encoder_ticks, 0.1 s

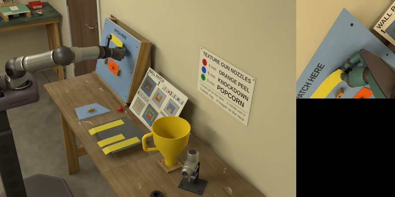R joints 52 68 72 97 28 -16 9, 723 48 343, 53 83 -18, 75 -56 -35, 0, tips 15 41 124, 23 51 125, 7 52 124, -10 43 56, -22 42 51. Torso joints 836. Base. Camera -215 -1934 1334, 42 74 -53, 87 -49 1
2645,2816,2862,3152,2367,1866,2155,0,15,41,124,23,51,125,7,52,124,-10,43,56,-22,42,51,836,0,0,2048

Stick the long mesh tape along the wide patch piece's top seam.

2656,2851,2886,3160,2328,1845,2151,0,17,52,119,22,44,122,6,47,121,-10,43,56,-21,42,52,836,0,0,2048
